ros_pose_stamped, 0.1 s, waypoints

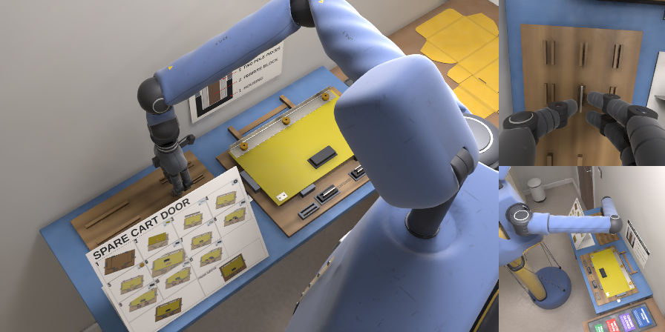R 739 -177 53, 0 -1 -100, -97 24 0, 12, tips 0 -18 177, 15 17 179, -15 17 179. Base. Camera 17 407 1402, 35 -46 -81, -79 -62 1
pose: {position: {x: 0.7389, y: -0.1771, z: 0.0531}, orientation: {x: 0.616, y: -0.788, z: 0.003, w: 0.004}}
gripper: {position: 0.0120}
thumb: {thumb_x: 0.0000, thumb_y: -0.0178, thumb_z: 0.1768}
index: {index_x: 0.0152, index_y: 0.0166, index_z: 0.1786}
middle: {middle_x: -0.0152, middle_y: 0.0168, middle_z: 0.1787}
base: {forward: 0.0000, left: 0.0000, turn_left: 0.000}

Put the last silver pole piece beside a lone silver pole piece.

pose: {position: {x: 0.7385, y: -0.1758, z: 0.0379}, orientation: {x: 0.616, y: -0.788, z: 0.004, w: 0.003}}
gripper: {position: 0.0128}
thumb: {thumb_x: 0.0000, thumb_y: -0.0188, thumb_z: 0.1770}
index: {index_x: 0.0152, index_y: 0.0177, index_z: 0.1788}
middle: {middle_x: -0.0152, middle_y: 0.0171, middle_z: 0.1790}
base: {forward: -0.0001, left: 0.0000, turn_left: 0.000}
